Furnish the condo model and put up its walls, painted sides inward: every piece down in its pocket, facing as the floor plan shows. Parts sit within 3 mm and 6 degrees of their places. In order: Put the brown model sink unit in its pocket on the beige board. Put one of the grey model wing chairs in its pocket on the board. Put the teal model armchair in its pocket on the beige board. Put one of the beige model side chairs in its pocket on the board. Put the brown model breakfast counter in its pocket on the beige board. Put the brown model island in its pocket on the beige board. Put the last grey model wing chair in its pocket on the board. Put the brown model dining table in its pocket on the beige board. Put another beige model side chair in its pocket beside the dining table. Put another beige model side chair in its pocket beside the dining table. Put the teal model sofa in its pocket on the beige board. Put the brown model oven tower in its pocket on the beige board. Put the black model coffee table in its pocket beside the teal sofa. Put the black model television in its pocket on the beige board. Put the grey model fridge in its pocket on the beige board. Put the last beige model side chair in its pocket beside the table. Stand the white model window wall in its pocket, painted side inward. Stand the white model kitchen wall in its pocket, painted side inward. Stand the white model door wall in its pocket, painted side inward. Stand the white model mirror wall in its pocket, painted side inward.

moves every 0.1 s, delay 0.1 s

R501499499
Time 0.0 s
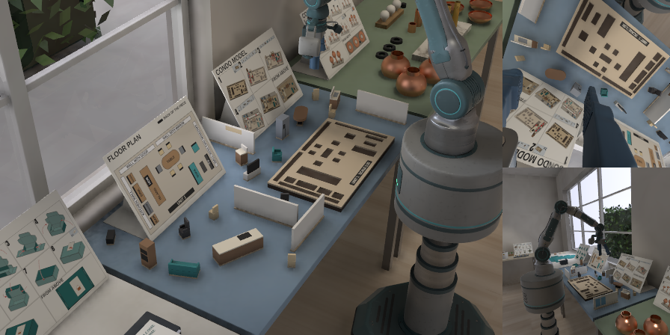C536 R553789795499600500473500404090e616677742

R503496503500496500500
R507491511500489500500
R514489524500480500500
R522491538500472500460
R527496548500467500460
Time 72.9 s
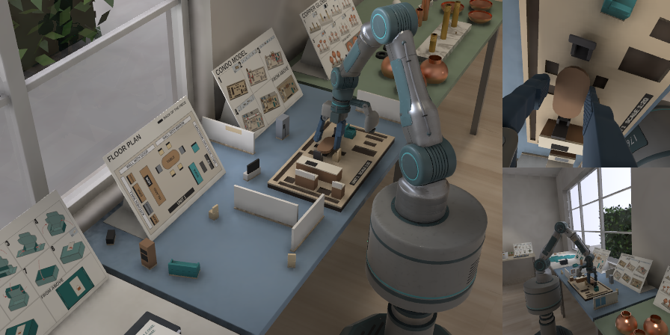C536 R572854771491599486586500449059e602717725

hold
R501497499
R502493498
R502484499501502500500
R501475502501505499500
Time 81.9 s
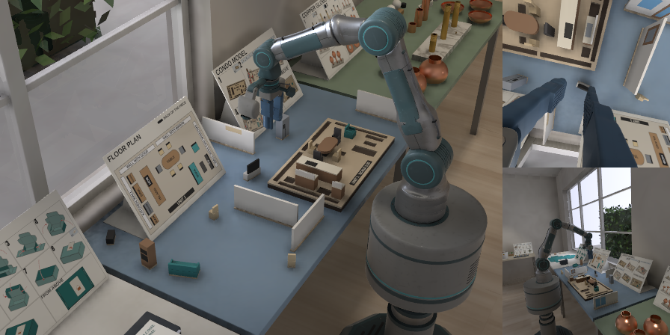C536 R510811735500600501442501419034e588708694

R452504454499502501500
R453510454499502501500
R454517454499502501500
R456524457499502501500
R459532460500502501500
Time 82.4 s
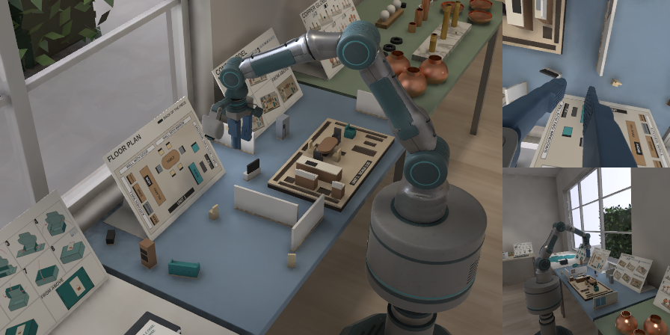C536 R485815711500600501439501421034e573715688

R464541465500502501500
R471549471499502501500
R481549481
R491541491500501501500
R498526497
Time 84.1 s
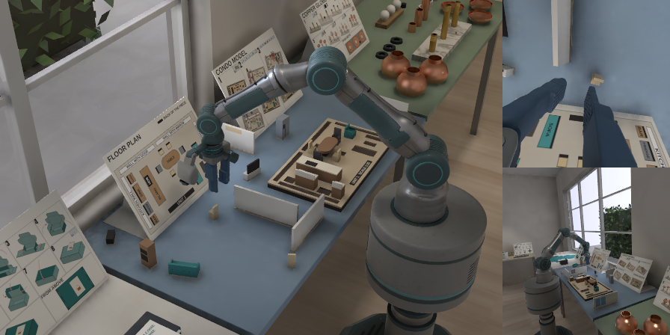C536 R470843697500600501436501423034e552732684

R495514475
R497524483
R499524491
R501518497
R502518500
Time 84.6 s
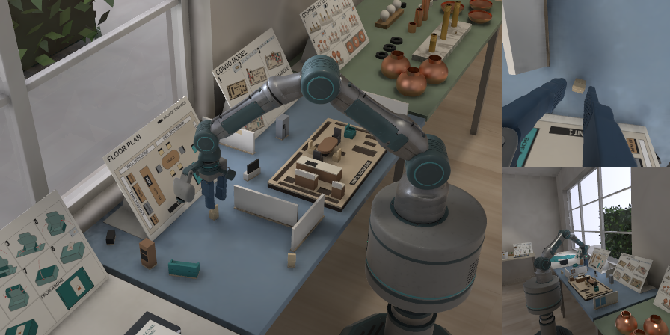C536 R467851687500600500436500423034e548736679

R502524501
R502523501
R502516502500500500483
R502507501
hold
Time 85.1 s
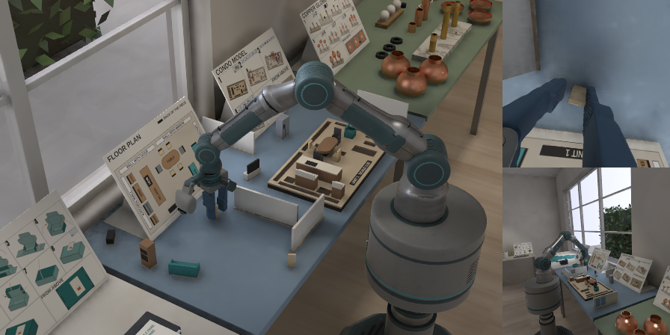C536 R467863687500600500436500423034e544741680

R501499500
hold
hold
R501496501500500501494
R502485501
R503471501499499500500
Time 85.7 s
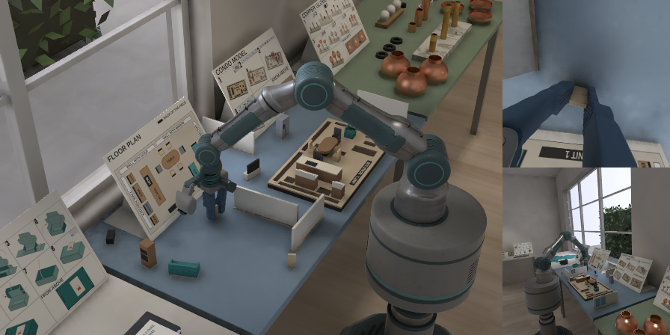C536 R467863687499600500436500423022e544741680

R506454504
R511444508500499500500
R519439513500499501500
R526441518
R532446524500499500500
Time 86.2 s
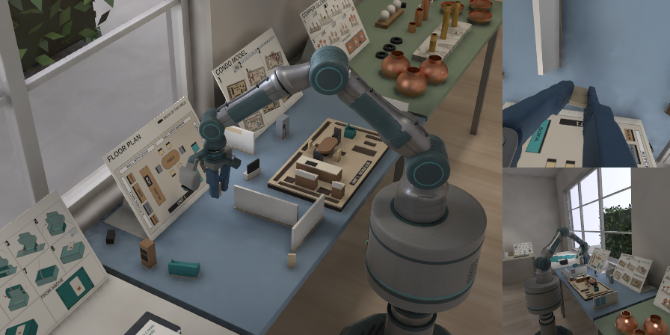C536 R472840690498600499437498422022e555728681

R537452528500498500500
R542459531500498500500
R546464533500498500500
R549470536500498500500
R551475537
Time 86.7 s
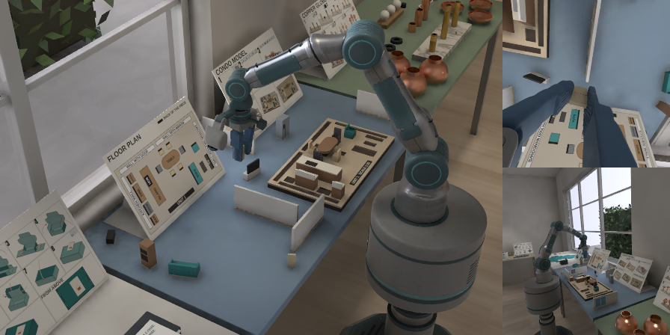C536 R491816705496600499440496420022e578712684

R553481538500499500500
R554485539500498500500
R554490540500498500500
R554495540501498500500
R554500539501498500500
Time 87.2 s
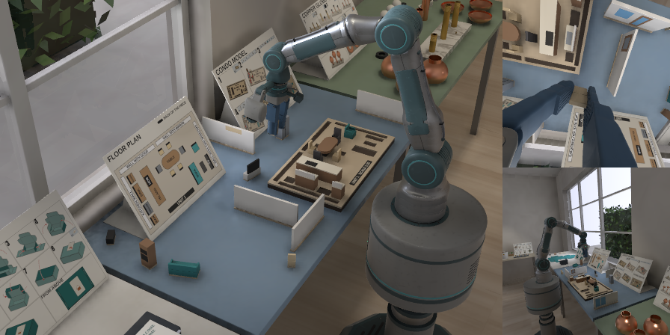C536 R519807725494600498443494418022e599703686

R555503539
R554508539500499500500
R553514539500498500500
R552520538501498500500
R551525536501498500500
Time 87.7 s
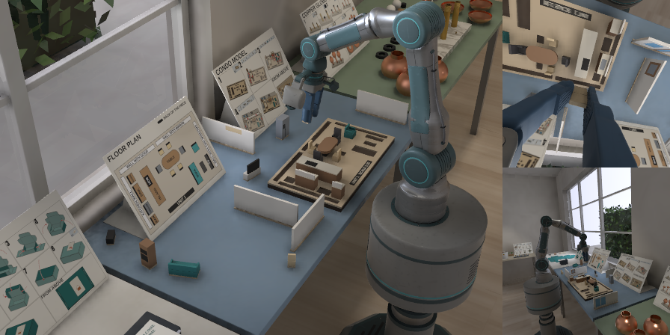C536 R546810745491600497445493416022e611701688

R548531534
R545537532501499500500
R539545528501498500500
R533551524
R525556517501499500500
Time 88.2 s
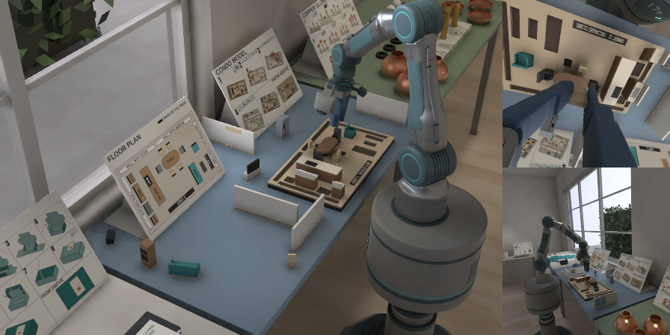C536 R570827763490599497448492415022e612704700

R517557511501499500500
R510548505
R504536501
R501519499
hold
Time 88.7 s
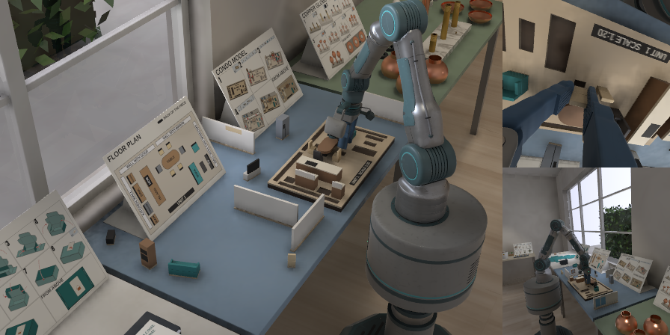C536 R578853769490599497449493414022e606712719

hold
hold
hold
hold
R500499498
R500499497
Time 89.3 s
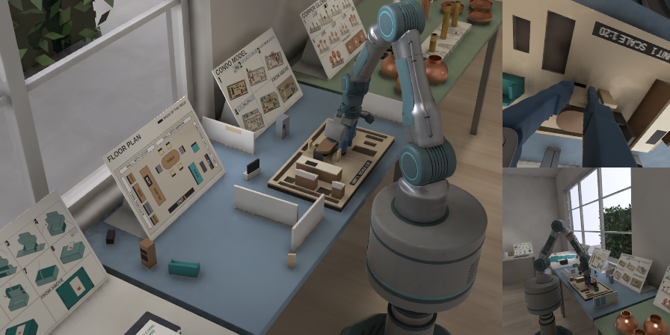C536 R578855769490599498449493414022e606713720

hold
hold
hold
R500502500500500501500
R500506500
R500506499501500501500
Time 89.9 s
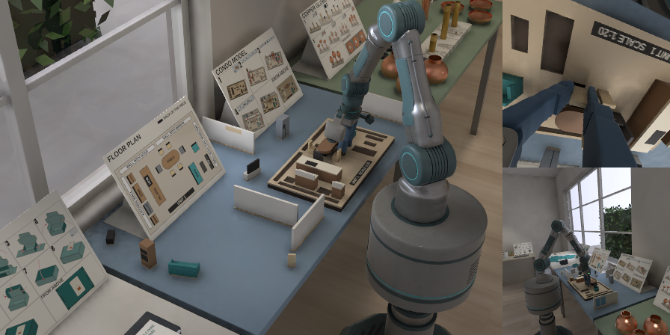C536 R578856768490599498449493414022e606713721

R500504499
R501502498
R501501499
R503501500
R505502500500500499500
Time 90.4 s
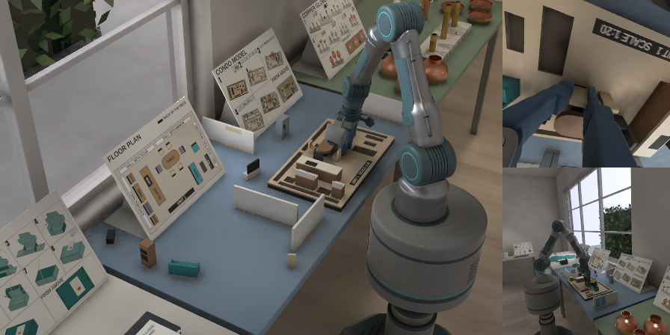C536 R578858768489599498450493414022e605714722

R504503499500500497500
R500502498501500494500
R499503498502500493500
R499503498502500493500
hold
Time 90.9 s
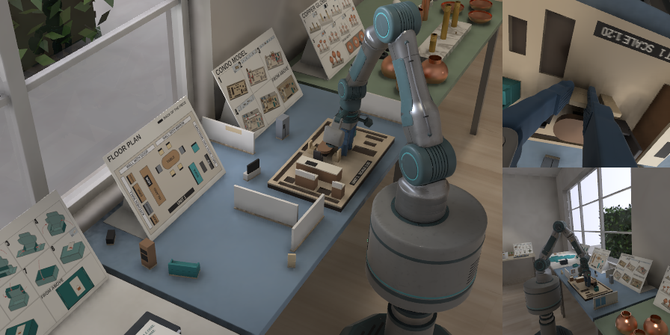C536 R579859769494600499449496414022e603715722

hold
hold
R500501499500500500510
R500501499500500500508
hold
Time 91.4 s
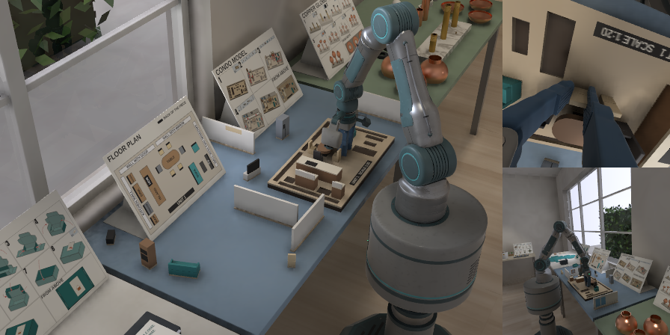C536 R579860769499600501449500414022e602715722

hold
hold
hold
R500497498
R499495497
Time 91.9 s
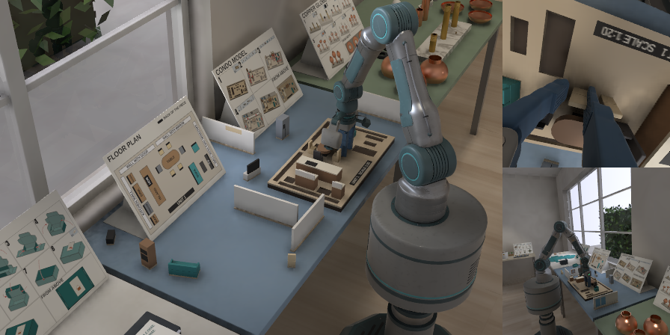C536 R579860769499600500449500414030e602715723

R499488497
R500477498
R497462495500499500500
R492449489
R484443481500498500500
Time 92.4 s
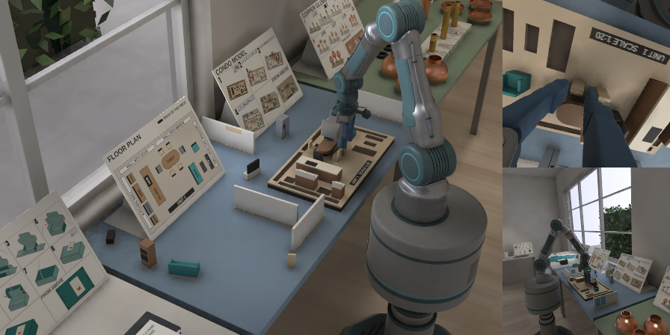C536 R577848767499600500450500414030e604711715

R477445473500497499500
R470451466499497499500
R465457460499498500500
R463464457499498500500
R461469454499497500500
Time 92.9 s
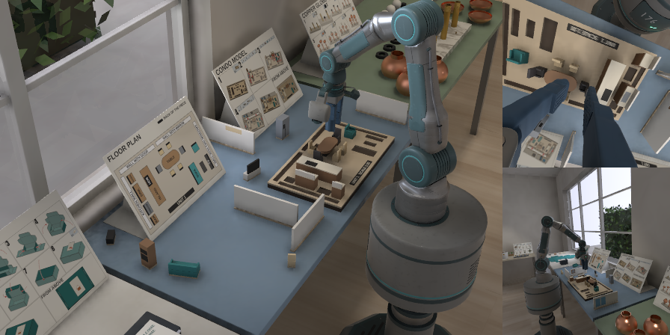C536 R563822751500600501453501412030e611702693

R459474452499497500519
R458477451499497501500
R457481450499497501500
R456484450499497501500
R456488449499497501500
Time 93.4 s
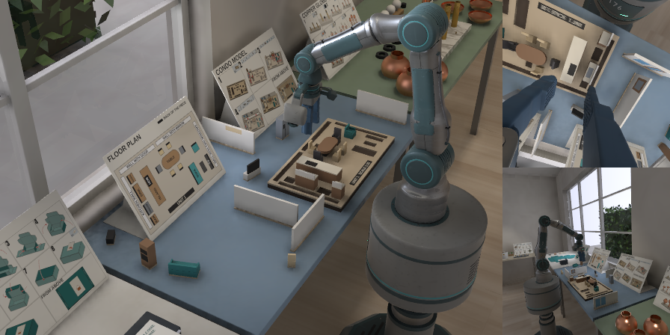C536 R541810726500600501458501409049e612700682

R456490449499497501500
R455492449499496501500
R455494449
R455497448499497500500
R456499448499497500500
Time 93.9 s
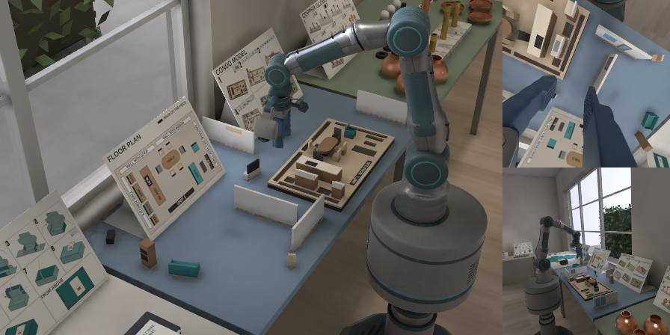C536 R517805699500600501463501407049e603702679

R455502448498496501500
R456504448498497501500
R456506449499497501500
R456509449499497501500
R456512450499497501500
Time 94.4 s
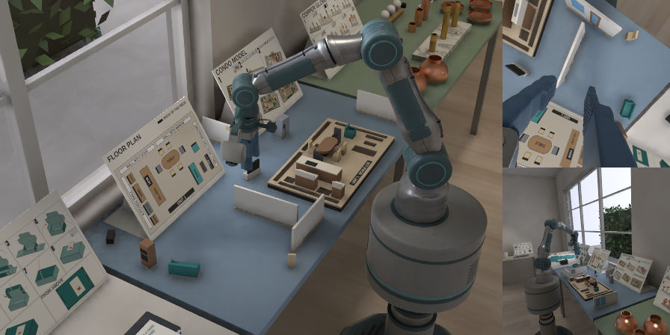C536 R493807673501600501469501405049e584708673

R456514450499497501500
R457517451499497501500
R458520451499497501500
R459524452499497501500
R460529454499497501500
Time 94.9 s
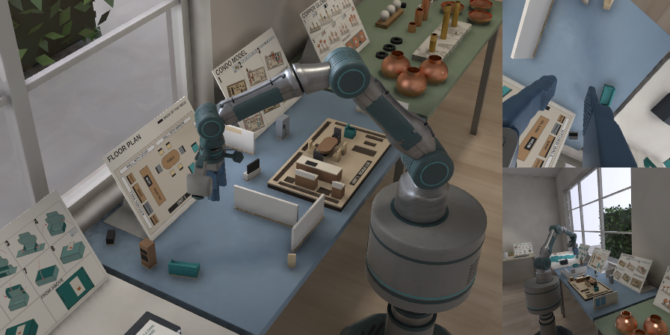C536 R470816647501600501474501403049e562722662

R462535457499497501500
R465541460500497501500
R470547465500497502500
R476554471499498502500
R484552481499498501500
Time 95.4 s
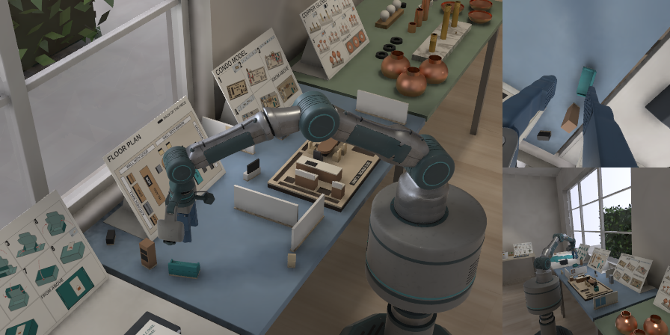C536 R452836626501600501479501402049e542747650

R492543490
R497527497
R500511500
hold
hold
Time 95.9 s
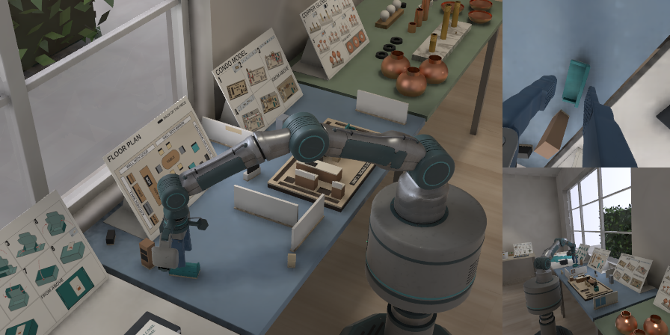C536 R448852622500600500480500402049e536761647

hold
hold
R502499501
R503499502
hold
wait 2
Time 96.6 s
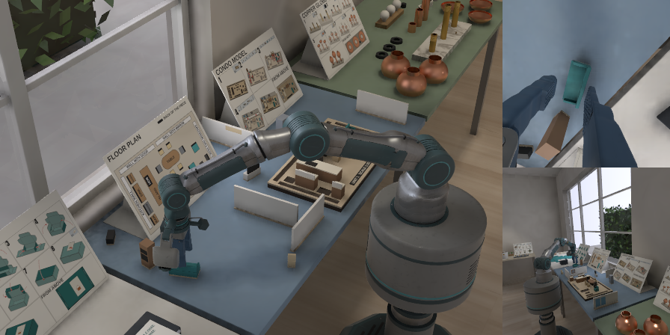C536 R448852622500600500480500402049e536760647

R502508500
R503519501
R503526502
R502524503500500501483
R502515502
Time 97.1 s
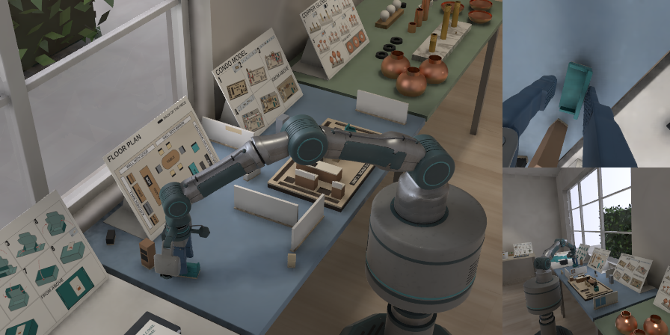C536 R449861623500600500480500402049e535763647

hold
hold
hold
hold
R501496500500500500494
R502485501
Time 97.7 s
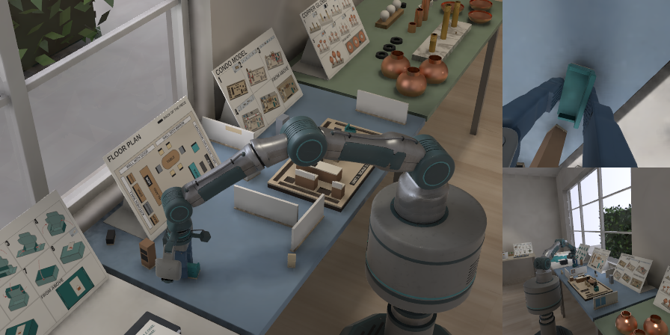C536 R449863623499600500480500402037e535764647

R504471503
R512456511499501500500
R522448521499502500500
R531448531499503500500
R537455537500503499500
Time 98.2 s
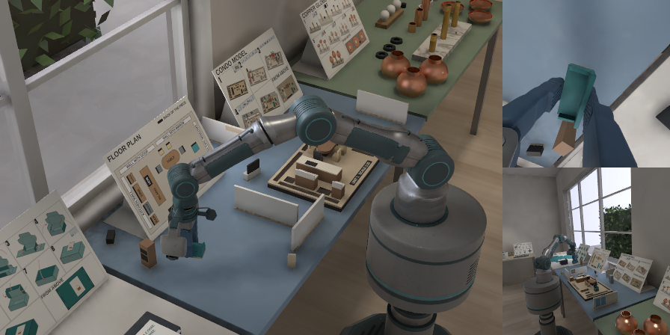C536 R455845629498600499479499402037e541750650

R542464541500503499500
R544470543
R546474545500502499500
R547478547500503499500
R548481548500503499500
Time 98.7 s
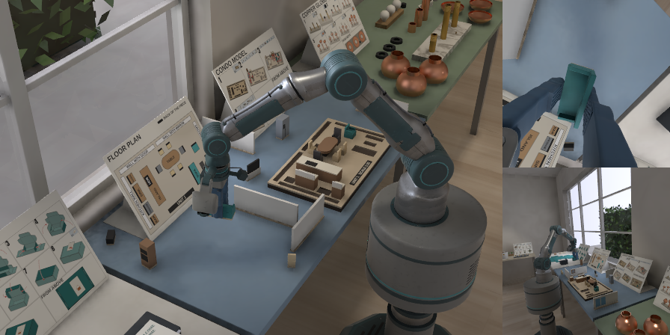C536 R477828651498600498474498403037e560724662

R548484548500503499500
R548486548501503498500
R548488548501503498500
R548490549500503499500
R549492549500503499500
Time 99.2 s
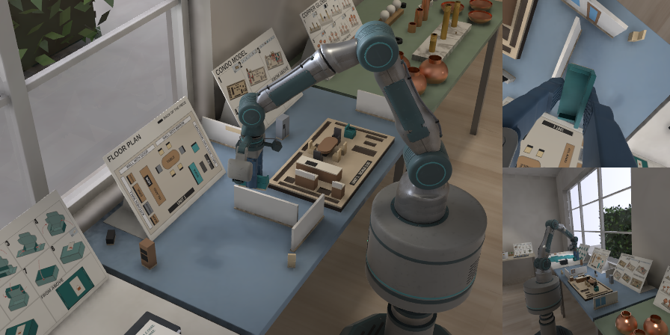C536 R501821676499600498469497405037e582709673

R549494549500503499500
R549495549500503499500
R549497549500503499500
R549498549501503499500
R549500549501503499500
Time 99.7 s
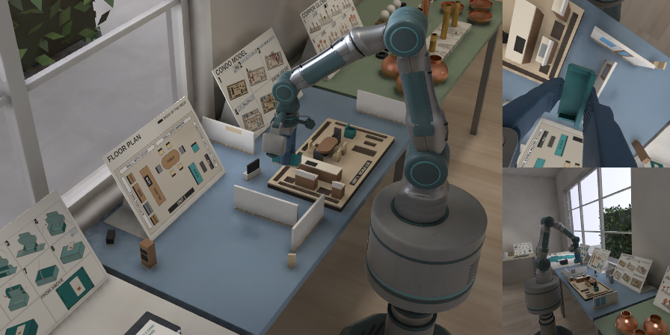C536 R527819701498600496464495407037e601702680

R549501549501503499500
R548503549501503499500
R548505549501503499500
R548507548500503498500
R549509548500503498500
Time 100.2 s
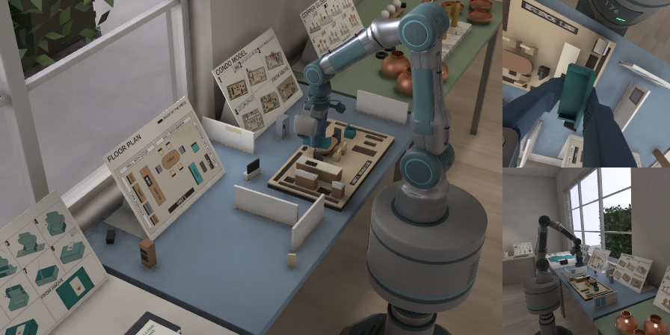C536 R552821727498600495459495409037e612700682

R548511548501503499500
R548513547501503499500
R547516547501503498500
R546520546501503498500
R544525545501503499500
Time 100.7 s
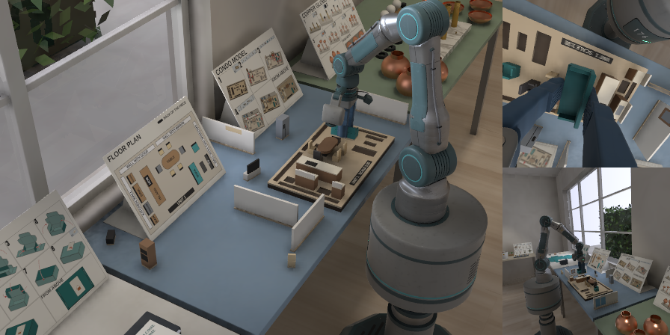C536 R574828749498600495455494411037e614701692

R542530542501503499500
R537539537501502499500
R530546530501502499500
R518543517
R507533506501501499500
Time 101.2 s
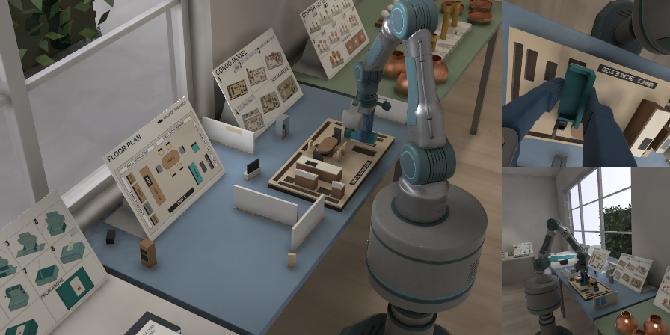C536 R596849771498600494450494413037e613709715

R502518500
hold
hold
hold
hold
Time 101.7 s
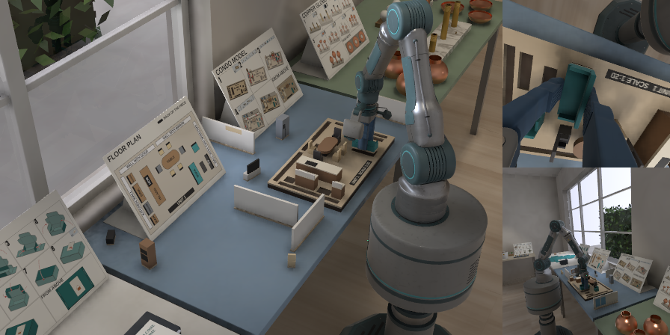C536 R596855771499600495450495414037e612713722

hold
R499499499
R499499498
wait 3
R500502498
R501505498500501501500
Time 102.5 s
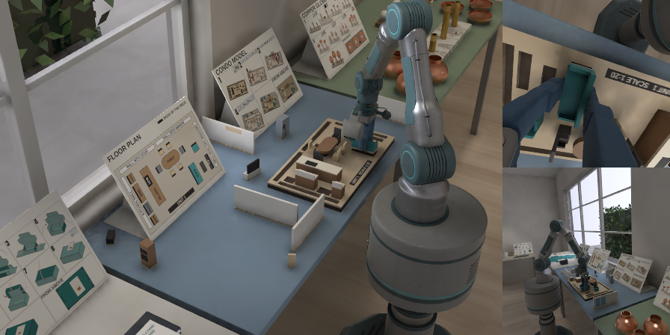C536 R596856771499600495450495414037e612713722

R501505498
R501504498
R500502499
hold
R499500502
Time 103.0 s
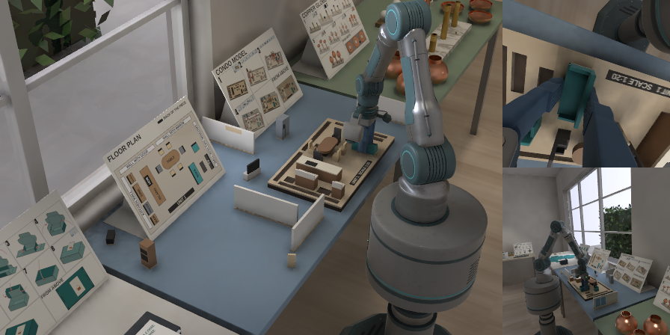C536 R596858771498600495449494414037e612714724

R499500503
R499501502502500499500
R499503501504500499500
R499503499505500500500
R499502498
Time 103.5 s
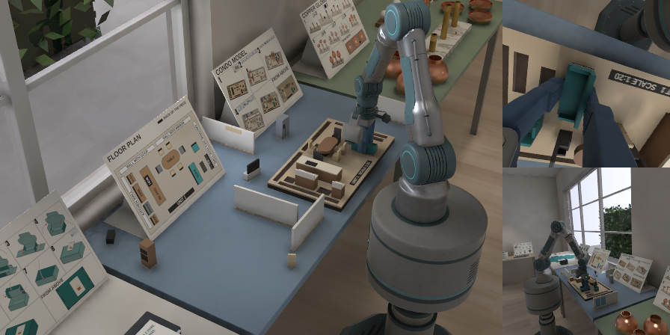C536 R596859772499600497449497414037e611715725

R499500499502500500500
hold
R499500499
hold
R499500499500499500510
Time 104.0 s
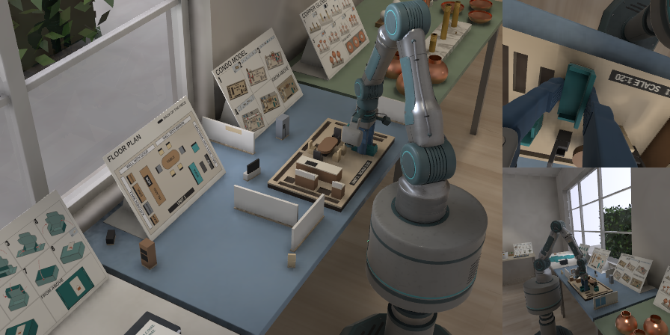C536 R596860771499600500448500414037e611714724

R499500499500499500508
R499500499500500501500
hold
R501498498
R501496498
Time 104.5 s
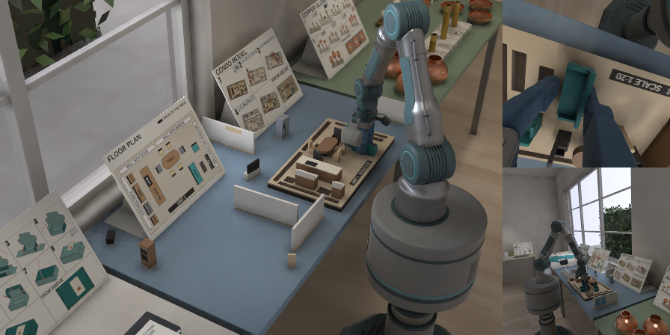C536 R596860772499600500449500414045e611714724

R499492497500499500500
R496484495500495500500
R491475492501491500500
R479467482502484501500
R466464472502479502500
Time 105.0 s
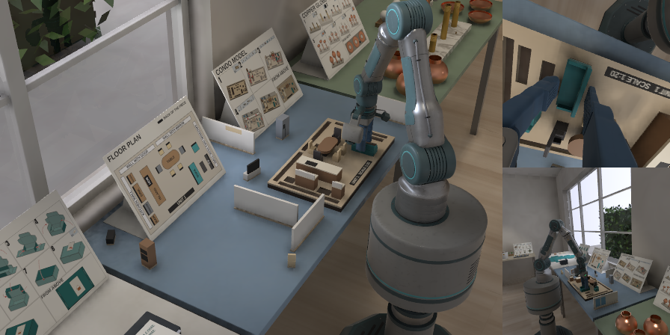C536 R594854770499600501455500411045e611711719

R456468464502477502500
R452474462502476502500
R450479460502475501500
R449482460502475501500
R448485458502475502500
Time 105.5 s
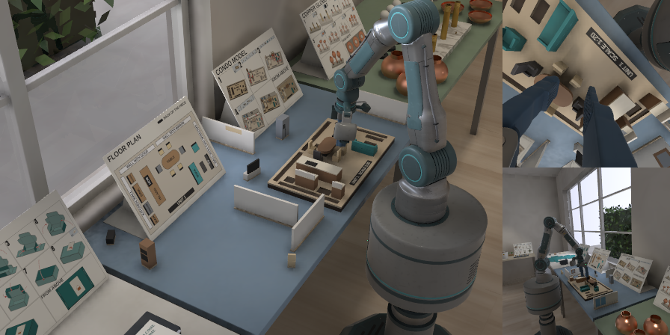C536 R572839752496600505495504400045e609703698

R448487458502475502496
R447489458502475502500
R447491458502474502500
R447492458503474502500
R447492458503474501500
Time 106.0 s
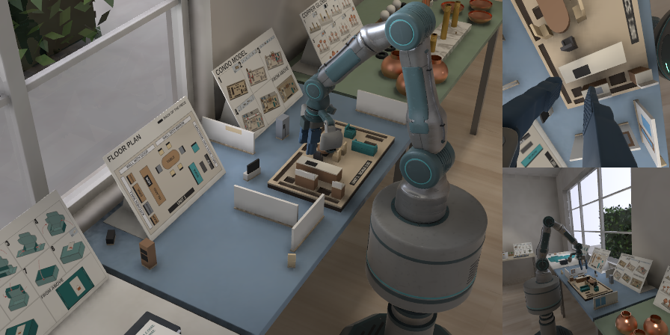C536 R544833731492599507540510409041e604702687

R447493458503474501500
R446495458504473501500
R446496458504473501500
R447496458504474500500
R447497458504474500500
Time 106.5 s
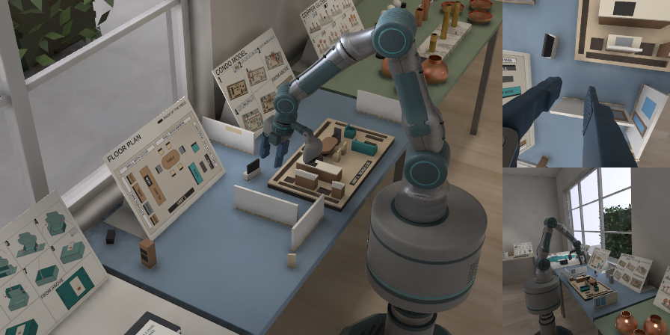C536 R515830709488599511578516439041e593705682

R446497458505473500500
R447498458505474500500
R447499459505474500500
R447500459505474500500
R447501459506474500500
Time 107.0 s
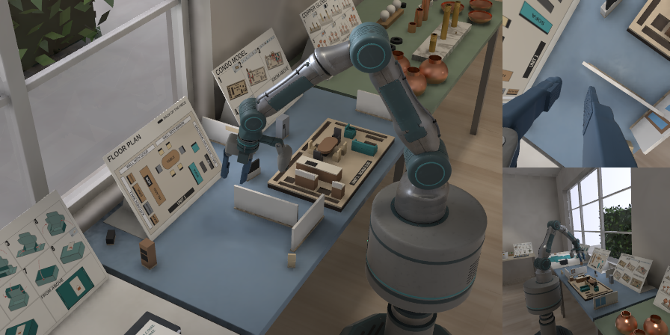C536 R487829687484598514597518483041e576712675

R447502458506475500500
R447502459506476499500
R447503459506476499500
R448504459506476499500
R448506459506476499500
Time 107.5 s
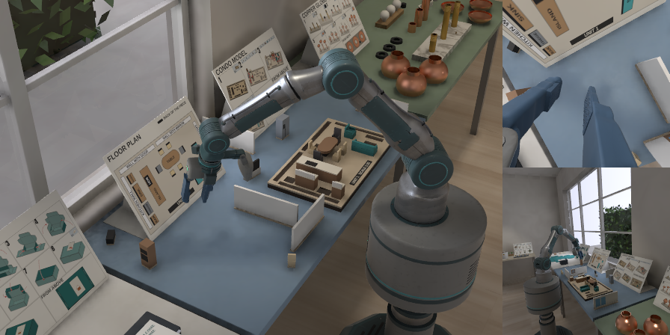C536 R459830666481597517594514530041e557726664

R448508460507476499500
R450511462507478499500
R454513464506479499500
R464516473505481500500
R476518482505484500500
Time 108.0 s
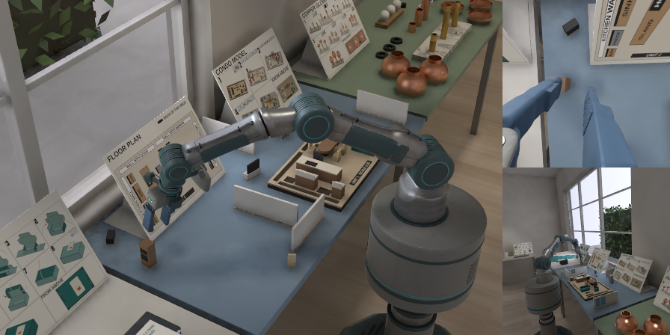C536 R434834647478596520577505564041e538754652

R488513491503490500500
R496505497501496501500
R500499501
R502498501
hold
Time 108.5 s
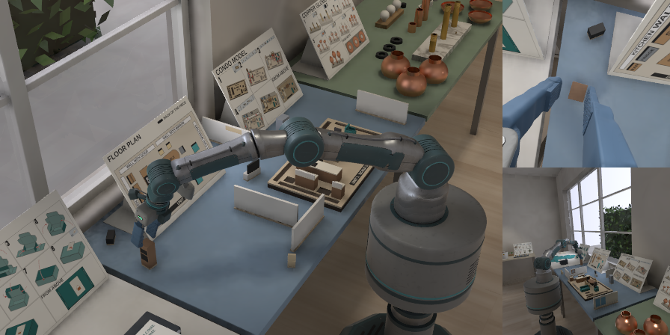C536 R425840640475595520563500578041e533766649

R502504501
R503511503500501501500
R502517502
R501519500500500500483
R501513499
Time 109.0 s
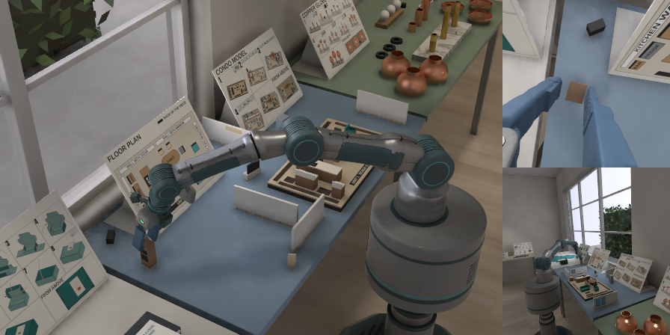C536 R425844640474594521564501577041e533766649

hold
hold
hold
R503490501499503500494
R505477502497506500500
